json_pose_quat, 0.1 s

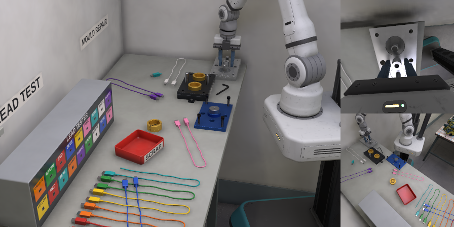R 251 -395 39, 0 1 -100, -94 34 0, 38. Camera 700 1520 881, -9 -87 -49, -99 11 -1
{"arm": {"position": [0.251, -0.395, 0.039], "rotation": [0.003, -0.574, 0.819, 0.003], "gripper": 0.038}}

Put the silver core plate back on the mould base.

{"arm": {"position": [0.252, -0.395, 0.038], "gripper": 0.015}}
